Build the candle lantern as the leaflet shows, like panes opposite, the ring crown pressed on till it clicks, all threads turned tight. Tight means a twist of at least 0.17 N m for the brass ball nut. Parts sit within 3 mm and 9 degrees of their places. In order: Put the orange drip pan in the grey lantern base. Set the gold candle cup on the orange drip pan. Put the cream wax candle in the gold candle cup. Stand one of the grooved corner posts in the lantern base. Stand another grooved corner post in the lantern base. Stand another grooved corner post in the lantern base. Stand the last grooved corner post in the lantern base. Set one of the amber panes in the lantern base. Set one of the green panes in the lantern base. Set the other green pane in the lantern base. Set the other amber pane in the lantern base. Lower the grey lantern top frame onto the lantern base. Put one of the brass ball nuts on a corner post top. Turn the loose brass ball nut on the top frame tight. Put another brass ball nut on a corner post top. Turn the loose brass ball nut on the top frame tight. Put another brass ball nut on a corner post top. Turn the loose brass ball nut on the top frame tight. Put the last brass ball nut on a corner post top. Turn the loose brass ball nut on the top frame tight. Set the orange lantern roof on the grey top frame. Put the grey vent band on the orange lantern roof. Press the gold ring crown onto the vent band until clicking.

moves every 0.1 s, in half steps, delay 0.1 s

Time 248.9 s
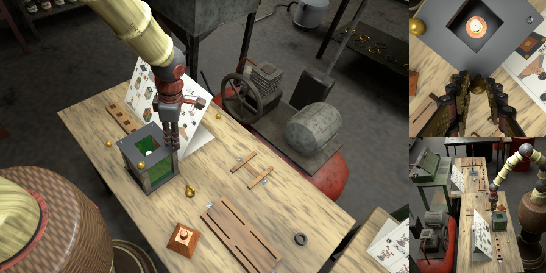C552 R483661371500600499503501600023e438507329

hold
R497496496501500498500
R497496496
hold
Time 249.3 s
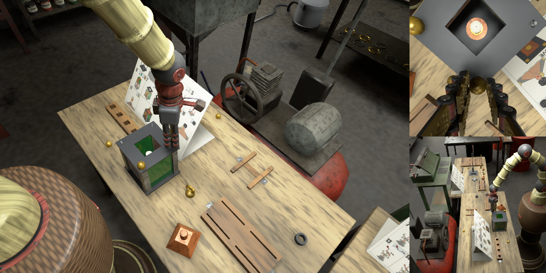C552 R483661371500600499503501600023e438506329

R501498498
R502502496
R500504496
R498506495
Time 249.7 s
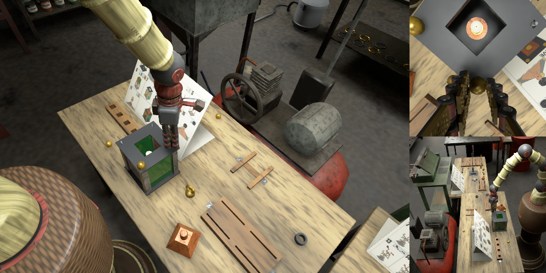C552 R483662371501600499503501600023e438507329

R497506496
R497506496
R499504497
hold
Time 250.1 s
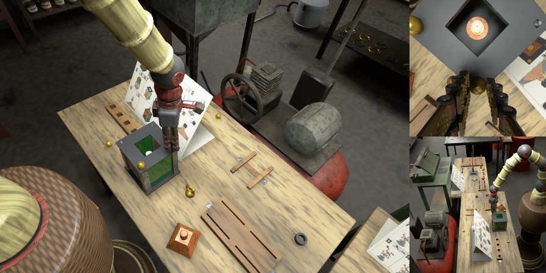C552 R483663370501600499503501600023e439508330

hold
R499496497
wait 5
R499496497500544500500
R499498497500588500500
